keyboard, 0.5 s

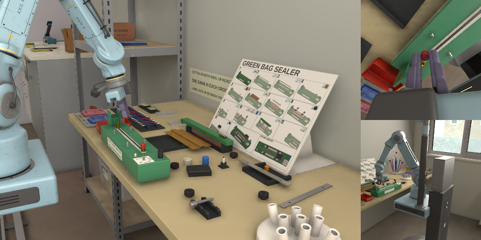R -175 304 1129, 25 97 -4, -13 0 -99, 12. Base. Camera 417, 0 28 96, 100 0 0

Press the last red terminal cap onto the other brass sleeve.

> a28 f13 w16 x12
